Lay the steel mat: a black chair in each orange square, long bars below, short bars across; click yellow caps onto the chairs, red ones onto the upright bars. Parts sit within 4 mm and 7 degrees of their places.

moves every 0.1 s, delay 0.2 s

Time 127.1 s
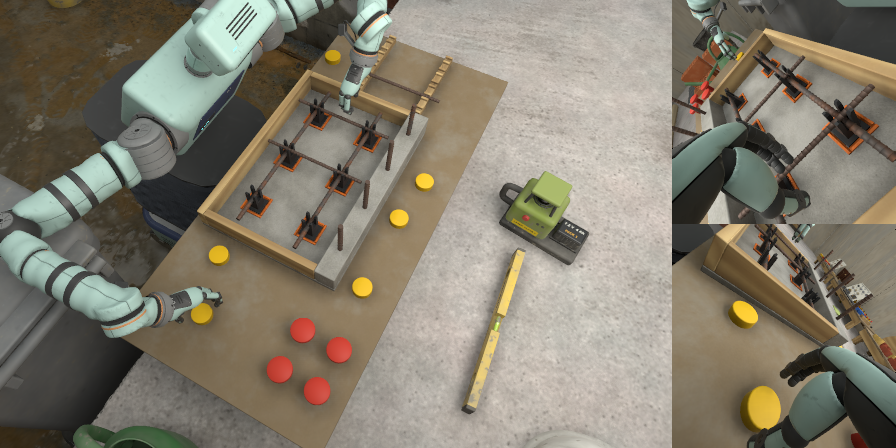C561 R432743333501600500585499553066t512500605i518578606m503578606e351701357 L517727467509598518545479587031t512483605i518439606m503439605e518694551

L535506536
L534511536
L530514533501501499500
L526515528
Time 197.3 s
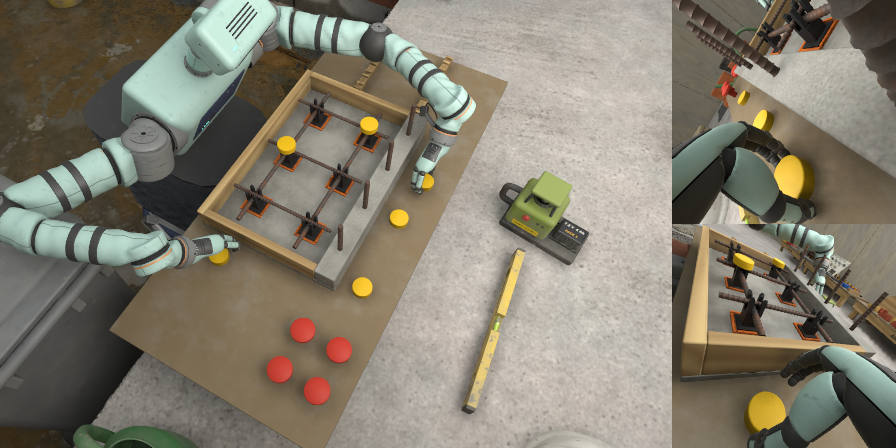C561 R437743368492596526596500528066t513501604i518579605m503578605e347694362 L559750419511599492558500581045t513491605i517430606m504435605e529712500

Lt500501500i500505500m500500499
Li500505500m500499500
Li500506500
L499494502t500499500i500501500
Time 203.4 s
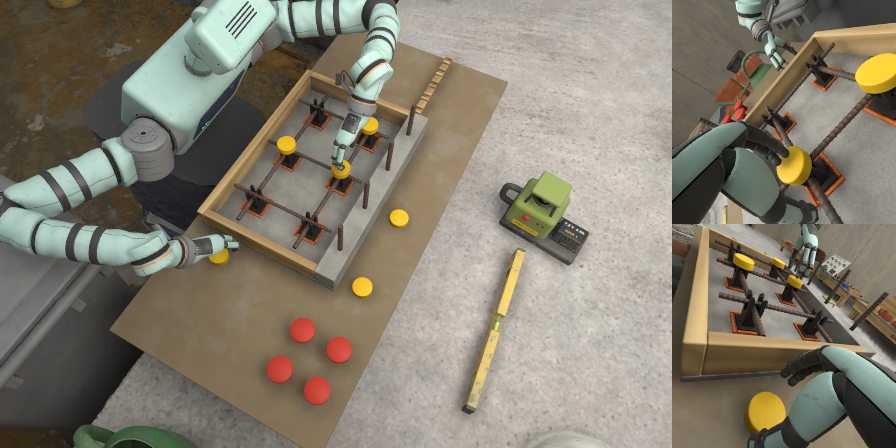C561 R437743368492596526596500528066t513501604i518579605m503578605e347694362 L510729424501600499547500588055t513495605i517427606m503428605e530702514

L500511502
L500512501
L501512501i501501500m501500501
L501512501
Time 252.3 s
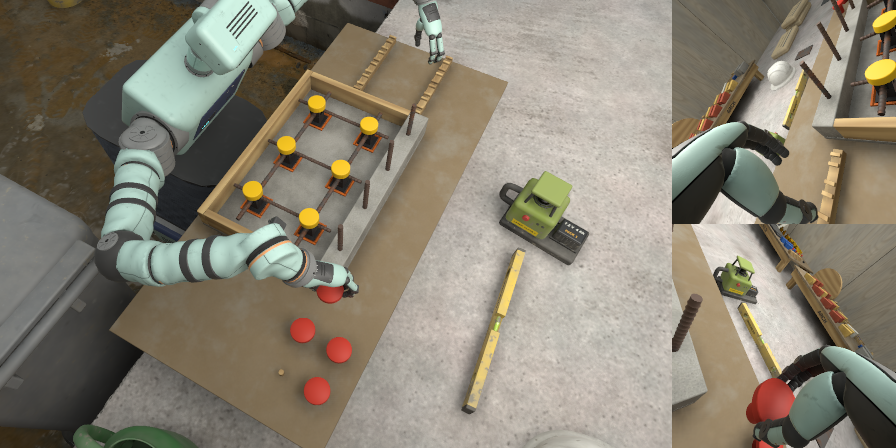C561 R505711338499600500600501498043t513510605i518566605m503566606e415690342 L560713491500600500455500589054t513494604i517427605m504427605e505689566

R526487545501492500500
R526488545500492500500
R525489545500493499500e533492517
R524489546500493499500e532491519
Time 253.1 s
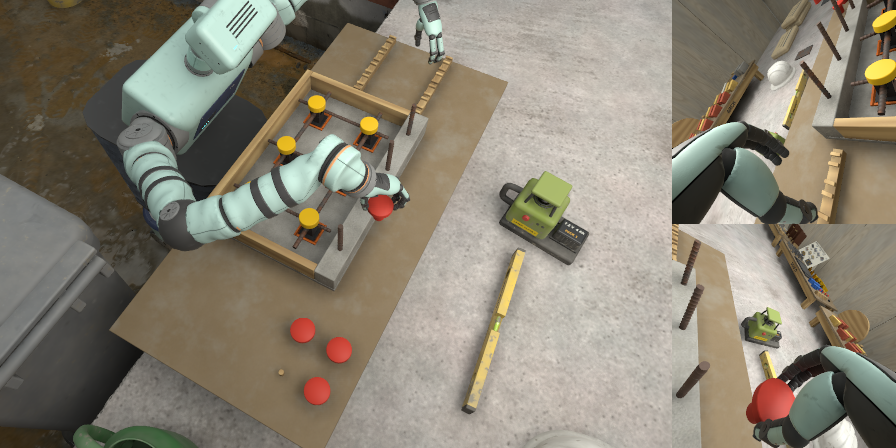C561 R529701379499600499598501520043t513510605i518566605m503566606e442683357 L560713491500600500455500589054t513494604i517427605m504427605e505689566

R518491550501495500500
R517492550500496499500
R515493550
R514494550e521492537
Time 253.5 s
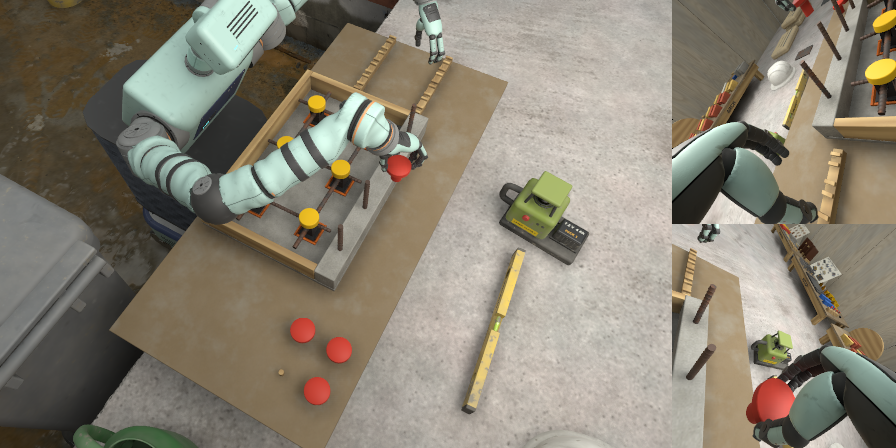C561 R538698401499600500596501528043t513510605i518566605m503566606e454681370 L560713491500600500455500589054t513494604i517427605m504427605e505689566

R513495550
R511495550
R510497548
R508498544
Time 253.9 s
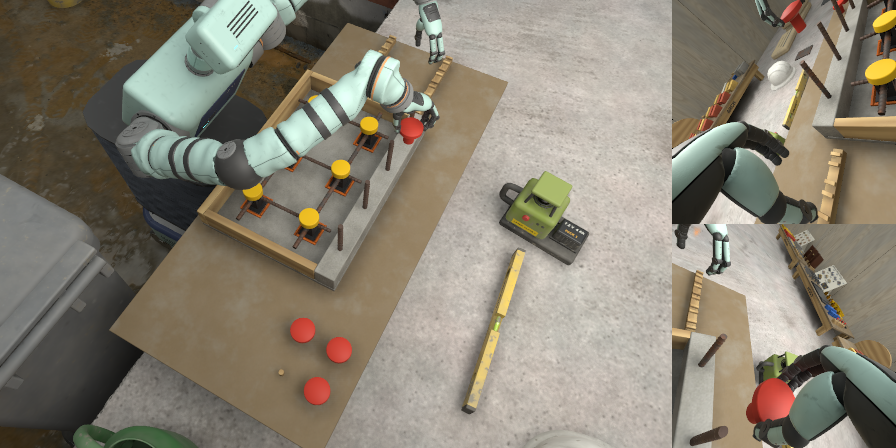C561 R545696424499600500596501529043t513510605i518566605m503566606e462677387 L560713491500600500455500589054t513494604i517427605m504427605e505689566

R505499536
R503500527
R501502517
R500502510
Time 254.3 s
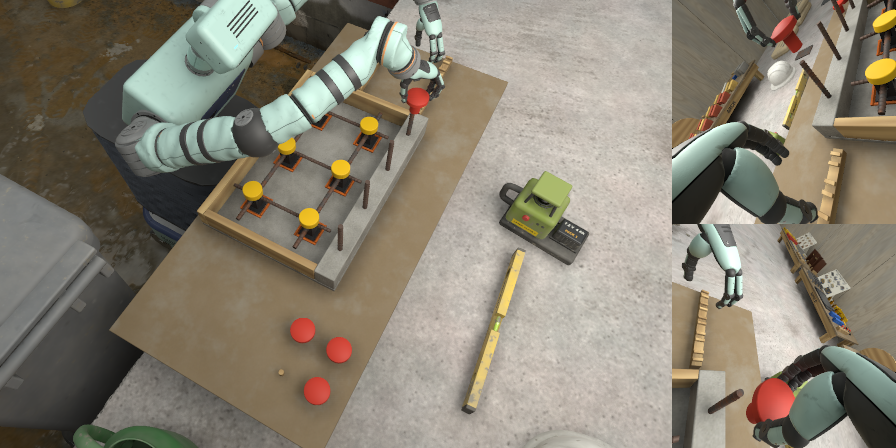C561 R549696442499600499596501529043t513510605i518566605m503566606e466677402 L560713491500600500455500589054t513494604i517427605m504427605e505689566

R499501504
hold
hold
hold
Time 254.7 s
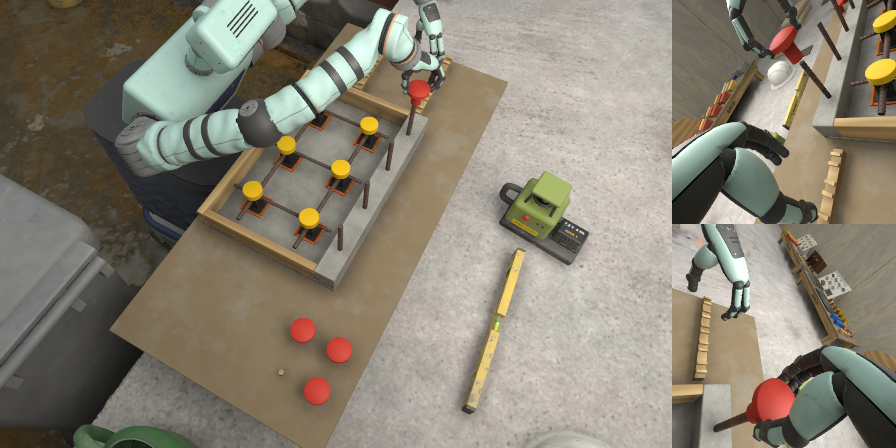C561 R550697446500600500596500529043t513510605i518566605m503566606e467677404 L560713491500600500455500589054t513494604i517427605m504427605e505689566

hold
hold
R497498499
hold
R497498499
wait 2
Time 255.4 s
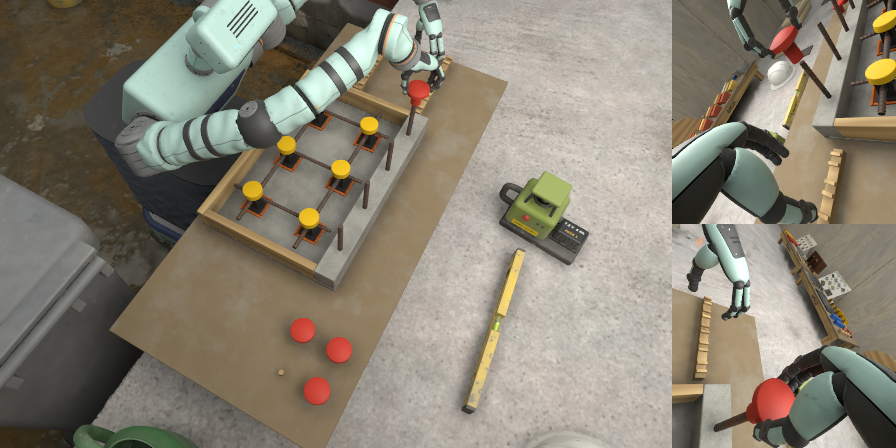C561 R550697446500600500596500529043t513510605i518566605m503566606e467677403 L560713491500600500455500589054t513494604i517427605m504427605e505689566

R498502499
R497505499499500501500
R497508500
R498511500
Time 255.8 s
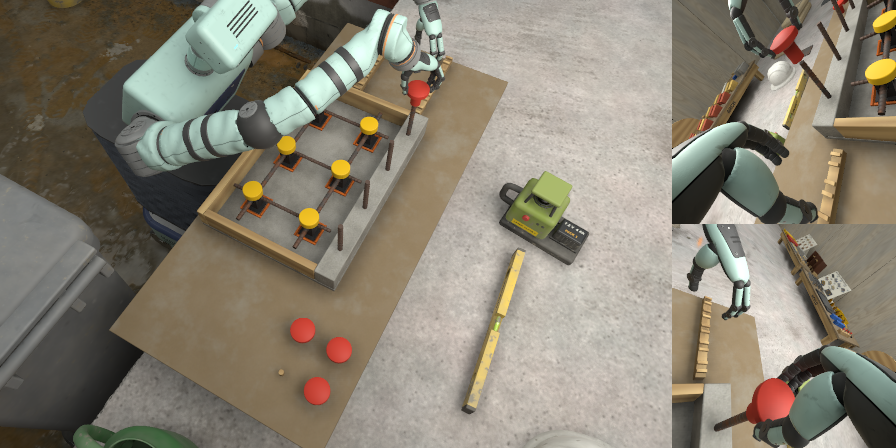C561 R549698446500600499596500529043t513510605i518566605m503566606e467678403 L560713491500600500455500589054t513494604i517427605m504427605e505689566

R498513499
R498516500
R498517500e503507494
R498515500i498476493m502486496
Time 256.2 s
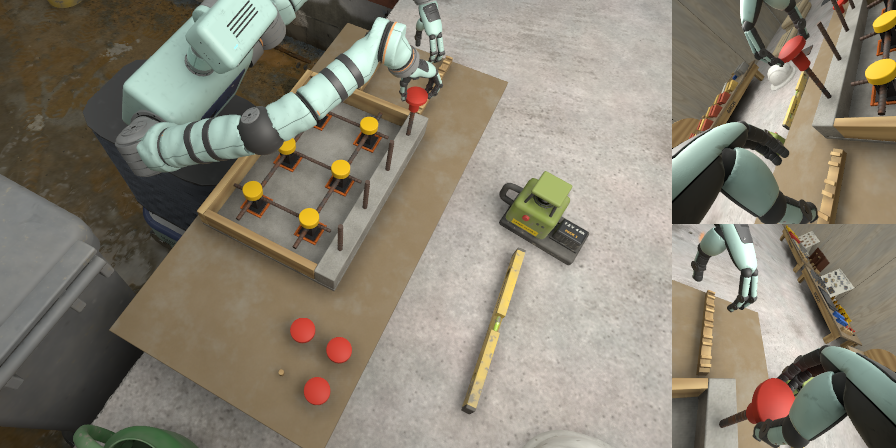C561 R549704446499600499596501529043t513510605i518566605m503566606e468681400 L560713491500600500455500589054t513494604i517427605m504427605e505689566

R498514500
R499517499
R500517498
R500515498
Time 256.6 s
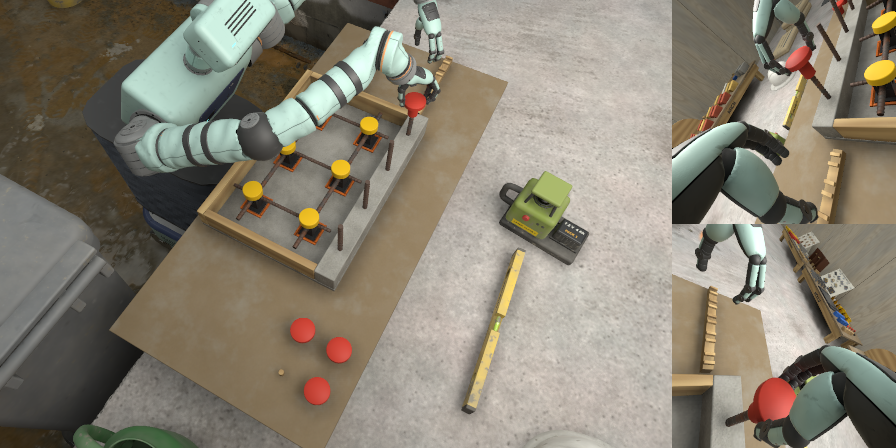C561 R549708446500600499596500529044t512511604i516567605m504568605e468681398 L559712491500600500455500589054t513494604i517427605m504427605e505689566

R500509498
R500503499
R499498499
R498494499
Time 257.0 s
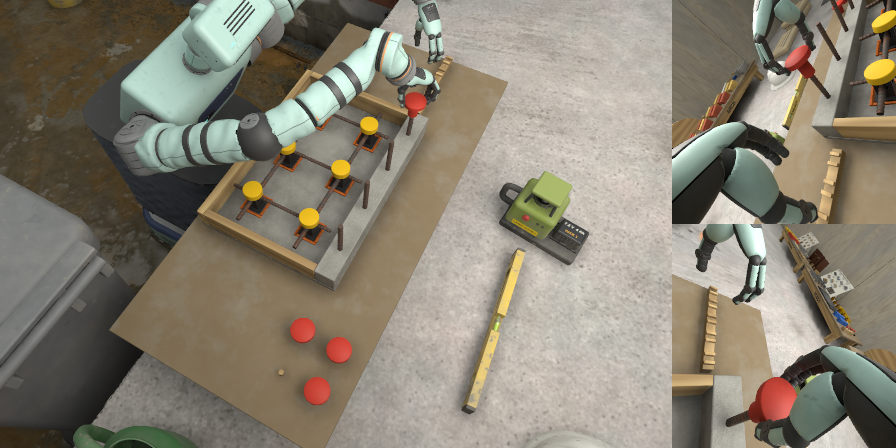C561 R549708446500600499596500529044t512511604i516567605m504567605e468681399 L559713491500600500455500589054t513494604i517427605m504427605e506689566

R498494499
Ri501476494m499486496
hold
hold
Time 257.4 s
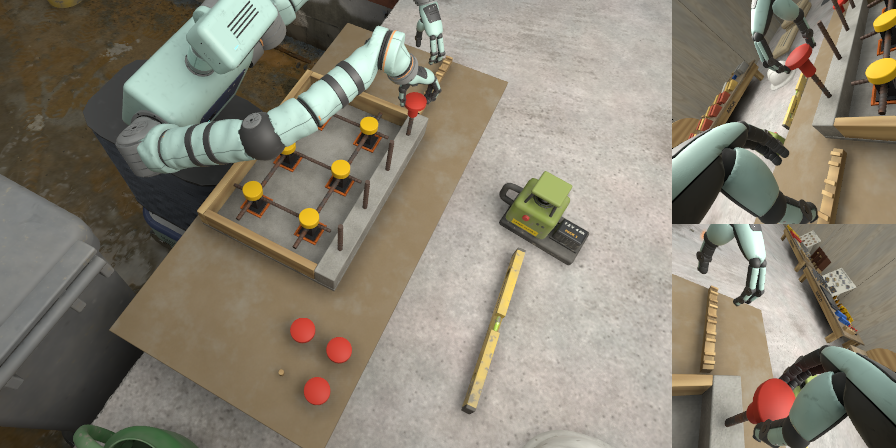C561 R549707446499600499596501529044t513510604i516565605m504566605e468681399 L560713491500600500455500589054t513494604i517427605m504427605e505689566

R497496499t502529494i499482497m500490498
R497497499t500510499i499494499m501497499
Rt500499500i499500500m501501500
Rt500499500i499501500m501501500
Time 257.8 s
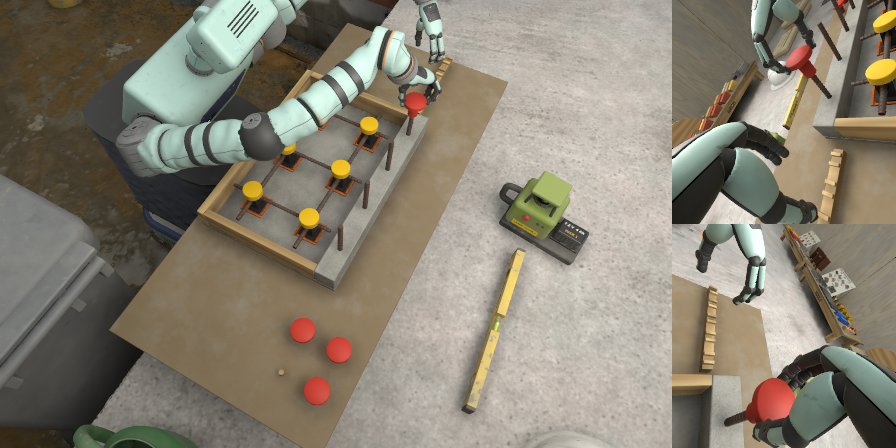C561 R549707446499600499596501529044t513510604i519566605m503566605e467681399 L560713491500600500455500589054t513494604i517427605m504427605e505689566

R498494500t500498500i500501500m500502500
R498490499t500498500i500502500m500502500
R497485497t500494500i500505500m500505500
R496482494500501500500t500491500i500510500m500510500
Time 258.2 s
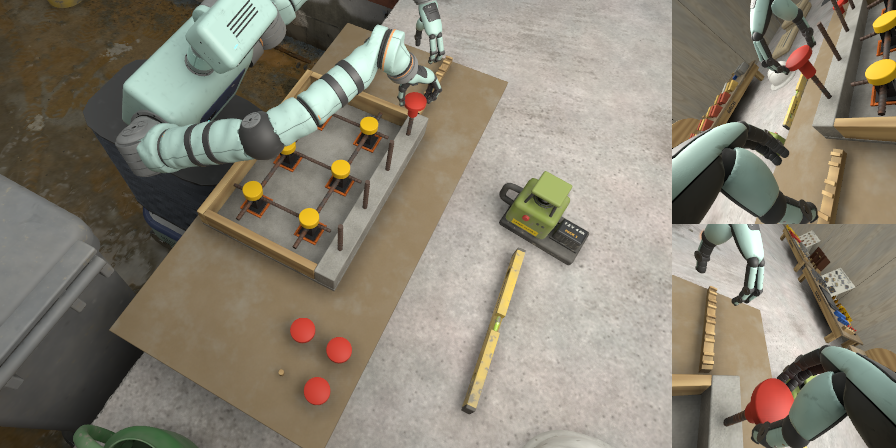C561 R549705446499600499596501529048t513508604i518568605m504569605e467680400 L560712491500600500455500589054t513494604i517427605m504427605e505689566

R494483485500504500500t500491500i500511500m500511500
R490487474500506500500t500495500i500507500m500507500
R486492463500508500500
R484496455500510500500e484496464
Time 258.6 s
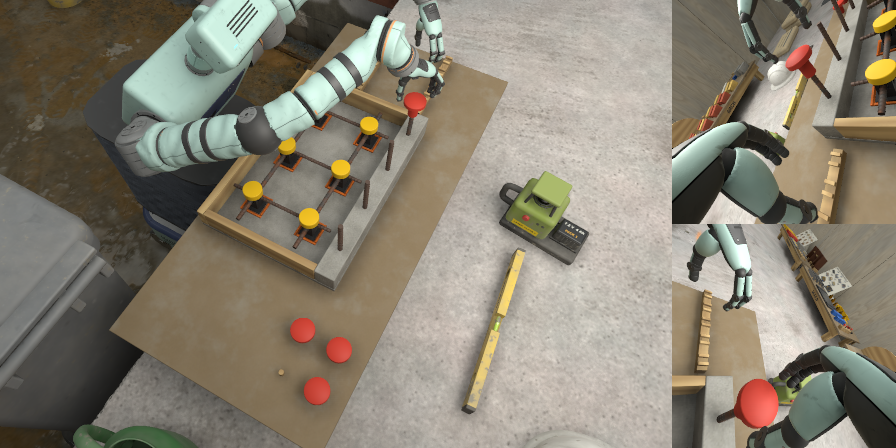C561 R548699441499600499597501525067t513499605i518578605m504579606e465677396 L560713491500600500455500589054t513494604i517427605m504427605e505689566

R483500451500512500500t500501500e480495463
R482502449500514500500
R482503448500515500500
R482506448500516501500
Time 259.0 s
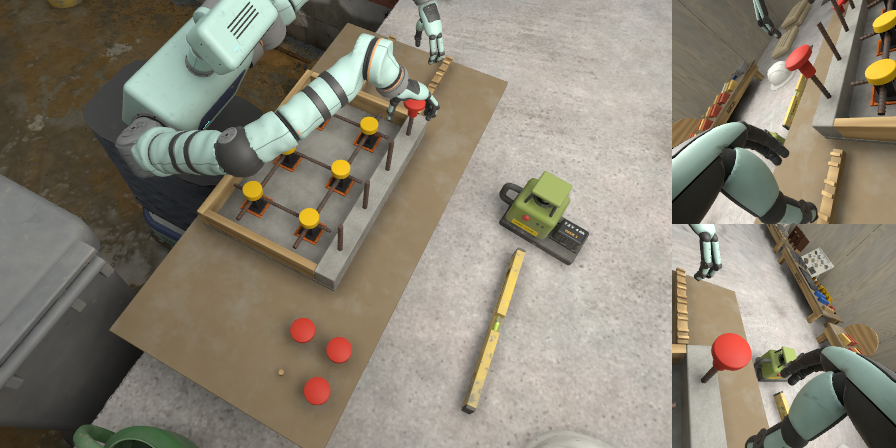C561 R542698421500600499600501508069t513498605i518579605m504580606e456674379 L560713491500600500455500589054t513494604i517427605m504427605e505690566

R483507448500516501500
R484508448500517500500
R484510449500517500500
R484511449500517500500
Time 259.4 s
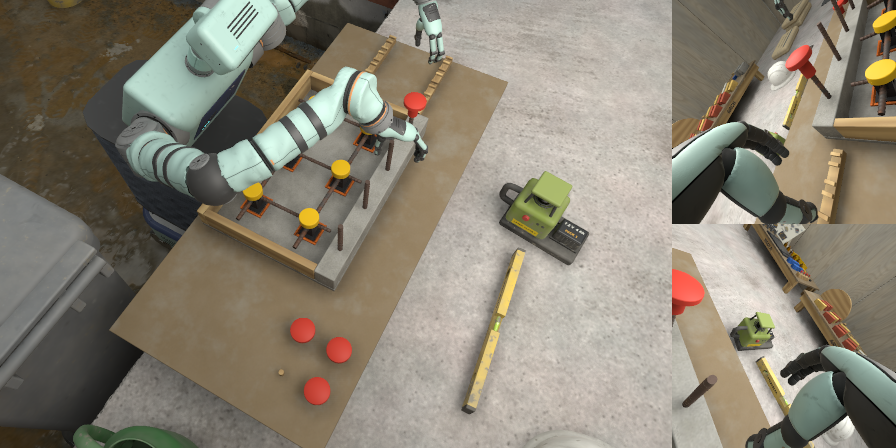C561 R534701398499600500599501484068t513499605i518579605m504580606e446675366 L560713491500600500455500589054t513494604i517427605m504427605e505690566

R484512449499518501500
R484513450499518501500
R484514451500517500500e484506486
R483516450500517500500e484506487
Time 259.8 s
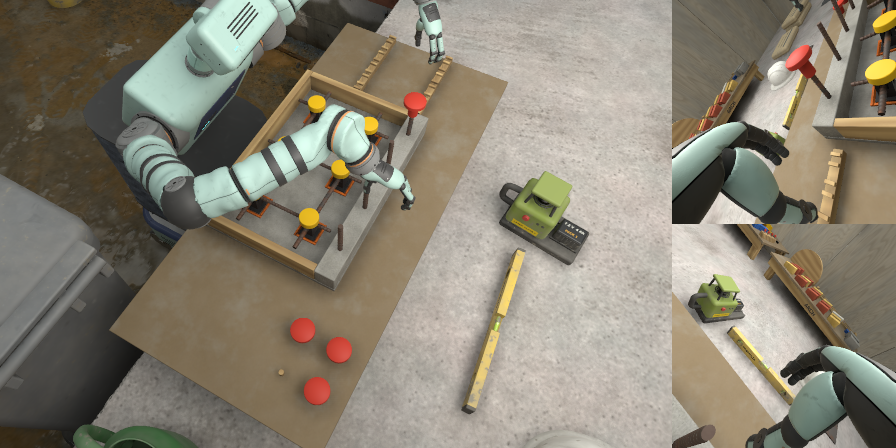C561 R528707375499600500591501458068t513499605i518579605m504580606e437677357 L560713491500600500455500589054t513494604i517427605m504427605e505690566

R482516451499516500500
R482517452499516500500
R483518452500516500500
R483518452500515500500
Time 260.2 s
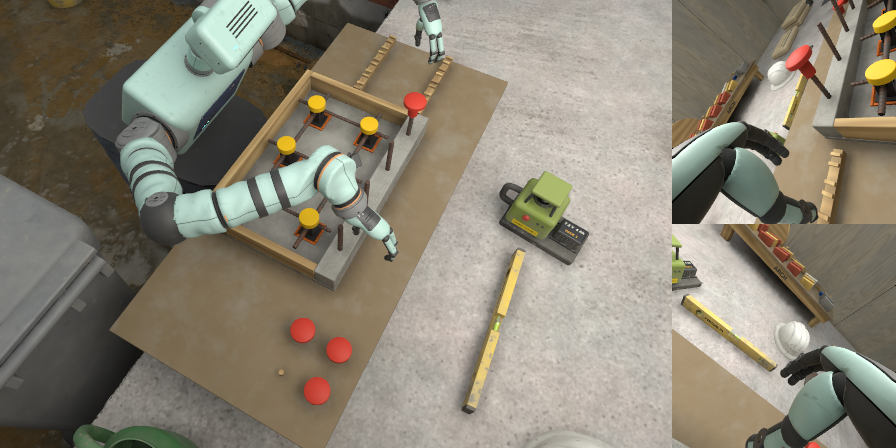C561 R521715353499600500577501436068t513499605i518579605m504580606e429680351 L560713491500600500455500589054t513494604i517427605m504427605e505689566

R481518452499513500500
R481519454499512500500
R482519457500511500500
R484518461500509500500
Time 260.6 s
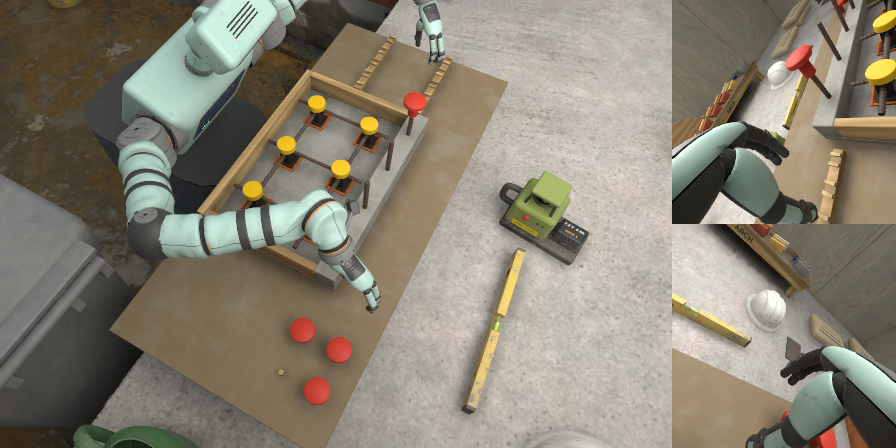C561 R514724331500600500561500421068t513499605i518579605m504580606e423685346 L560713491500600500455500589054t513494604i517427605m504427605e505689566

R487516469499505500500
R489514476e497508497
R493510486e499504499
R496506493
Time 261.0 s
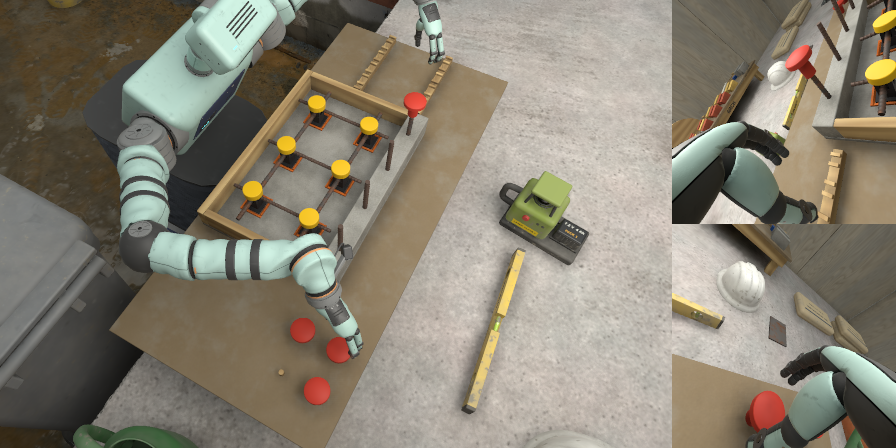C561 R508732315499600500552501415068t513499605i518579605m504580606e420689344 L560713491500600500455500589054t513494604i517427605m504427605e505689566

hold
R499499500
hold
hold
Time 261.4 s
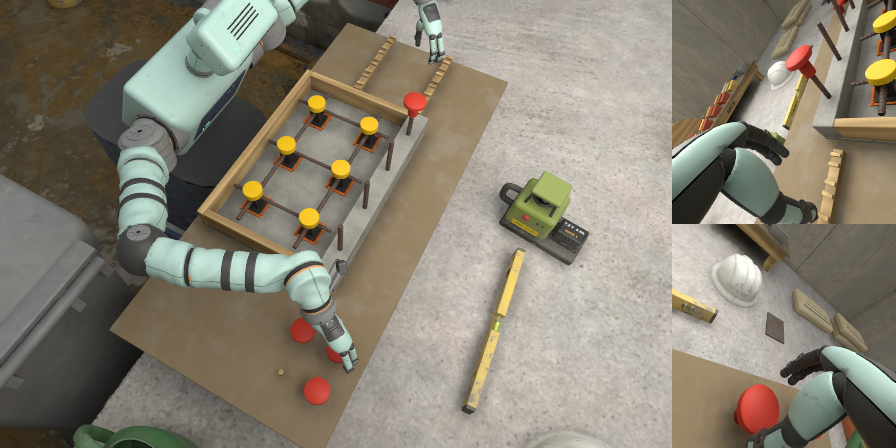C561 R506735312499600500552500415068t513499605i518579605m504580606e419690343 L560713491500600500455500589054t513494604i517427605m504427605e505690566

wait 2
R499499501
R500499502
hold
R499498501
hold
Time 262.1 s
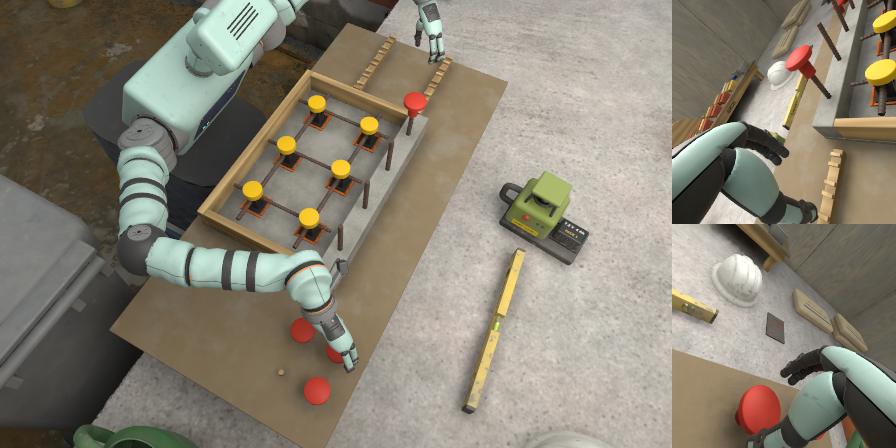C561 R507735313499600500552500415068t513499605i518579605m504580606e419690343 L560713491500600500455500589054t513494604i517427605m504427605e505690566

hold
R498503500500500499500t500505500i500495500m500495500
R498508500
R498511500
R499512500t500505500i500496500m500495500
R499510500t499505500i500495500m500495500
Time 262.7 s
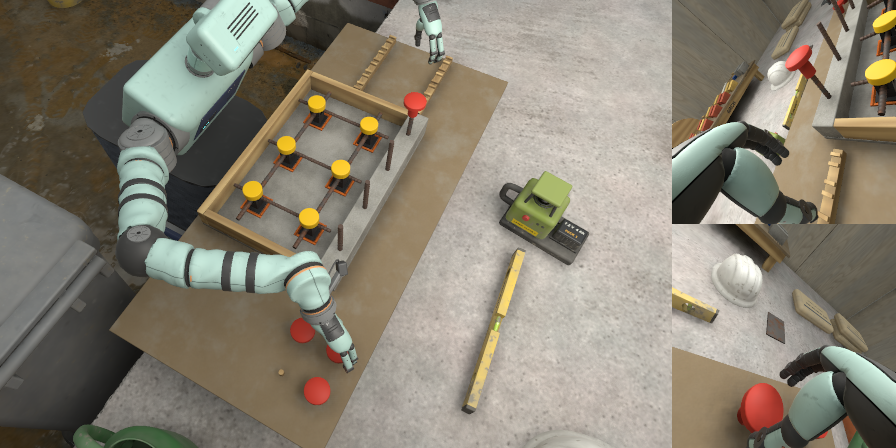C561 R506738312500600500552500415060t513503605i518575605m504576606e419691343 L560713491500600500455500589054t513494604i517427605m504427605e505690566

R499506501m500495500
Rt500504500i500495500m500495500
Rt500504500i500495500m500495500
Rt500504500i500495500m500495500
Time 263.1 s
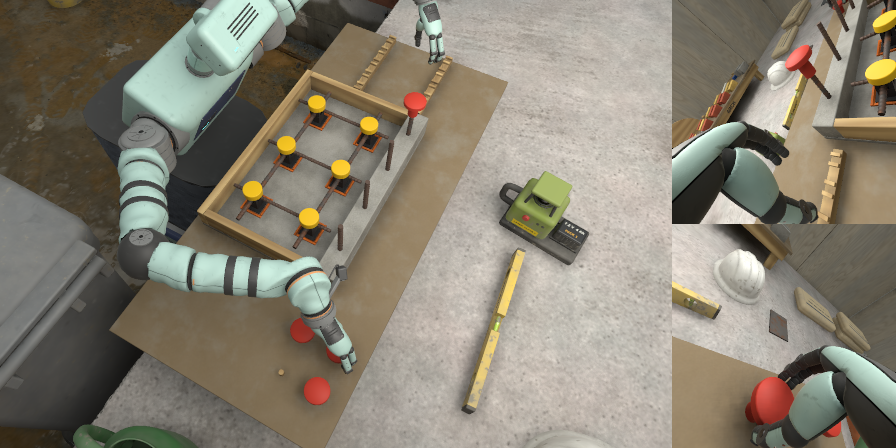C561 R506742312500600500552500415051t513507605i518570605m504571606e419692343 L560713491500600500455500589054t513494604i517427605m504427605e505690566

Rt500499500i500501500m500495500
Rt501512499i499493499m500496499
Rt502526495i499484497m500493498
Rt503537490i499477495m500489497
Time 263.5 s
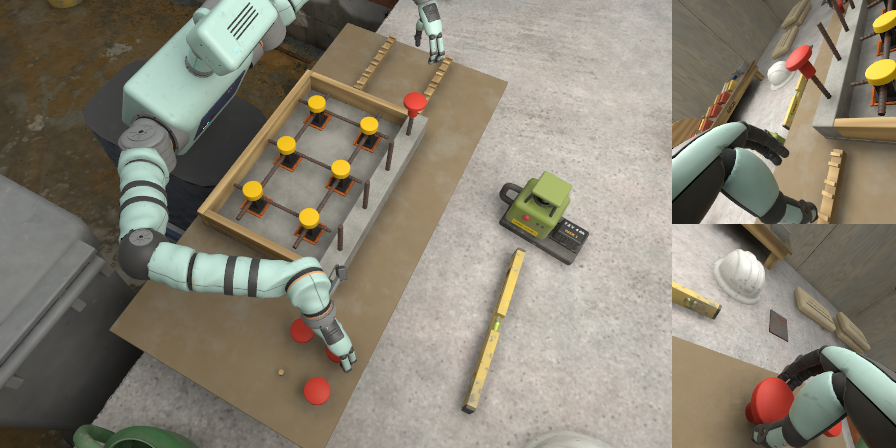C561 R506742312500600500552500415047t513508605i518568605m504567606e419692343 L560713491500600500455500589054t513494604i517427605m504427605e505690566

Rm500489497
Rt503536489i500475494m500486496
hold
R499495500i499475494
R499490500
R499483502
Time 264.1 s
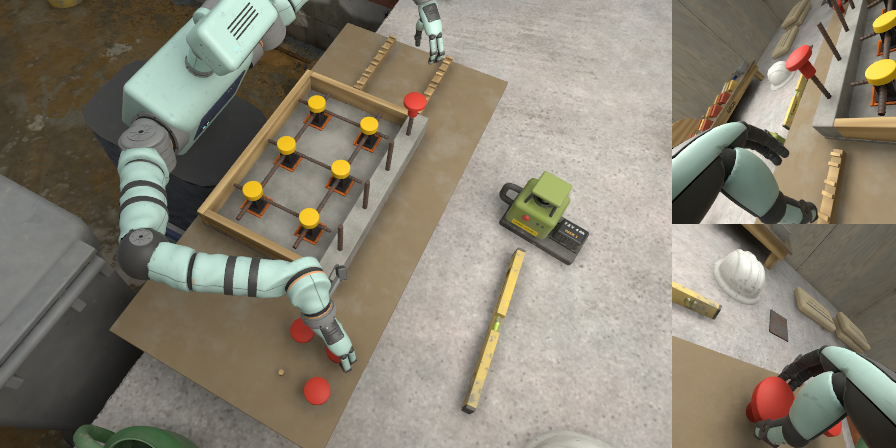C561 R506742312500600500552500415043t513511604i519567605m503567605e419692343 L560713491500600500455500589054t513494604i517427605m504427605e505690566

R500477505
R502473512
R504471522
R507472532500499500500
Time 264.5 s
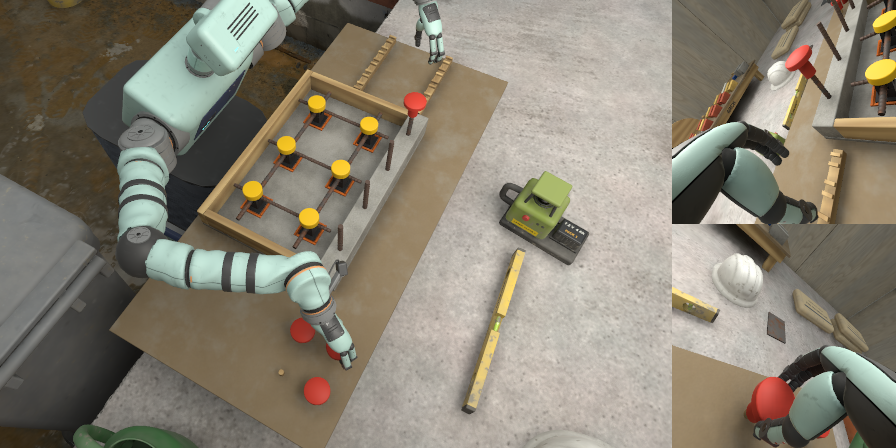C561 R507734314500600500552500415044t513511605i518567605m503567605e419689344 L560713491500600500455500589054t513494604i517427605m504427605e505690566

R510473540
R511476545500498500500e516485511
R511478547501497500500e516485512
R512480548501496500500t502536489e519487513
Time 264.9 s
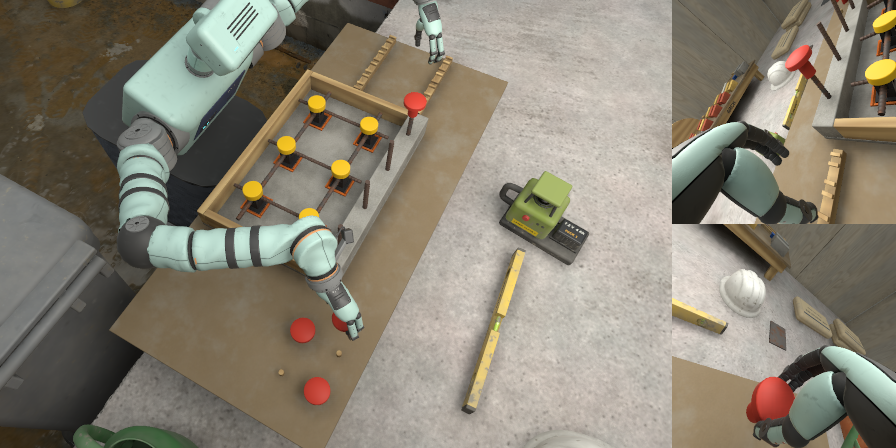C561 R511723329501600500553499415043t513511605i518567605m503566605e422683347 L560713491500600500455500589054t513494604i517427605m504427605e505690566

R513481547500495500500e519486515
R513482547500495500500e521488516
R514481547501495500500e522488518
R514482547501494500500e523488520
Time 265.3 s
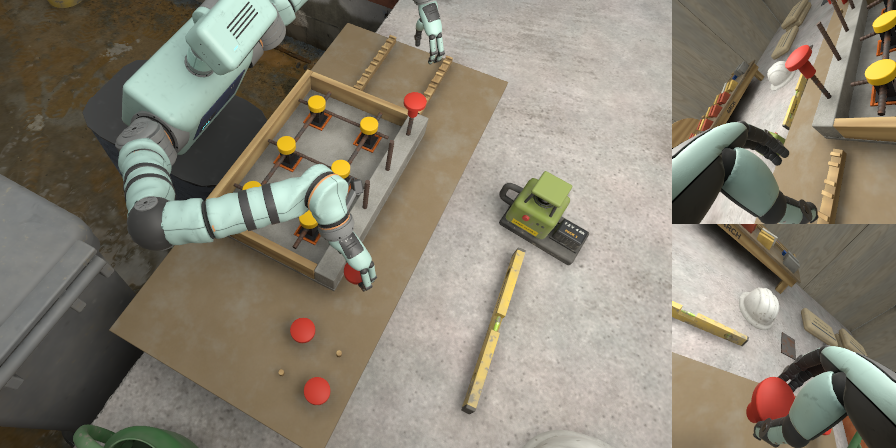C561 R517714350501600500559499419044t513511605i518567605m503567605e429676353 L560713491500600500455500589054t513494604i517427605m504427605e505690566

R514482547500494500500e523490521
R514483547500494500500
R514484548500494500500
R513485548500495500500
